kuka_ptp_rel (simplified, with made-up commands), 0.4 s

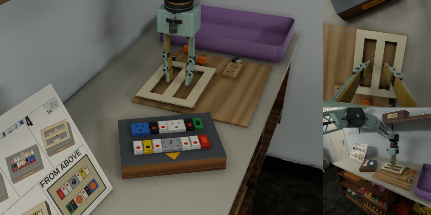R joints 12 72 44 0 64 -103, 1078 -217 50, -1 0 -100, 100 2 -1, 54. Torso joints 175. Base. Camera 614 936 758, 35 -75 -56, -91 -41 -1

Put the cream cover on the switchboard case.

PTP_REL {A1 0.00, A2 0.09, A3 -0.06, A4 0.00, A5 -0.03, A6 0.00}
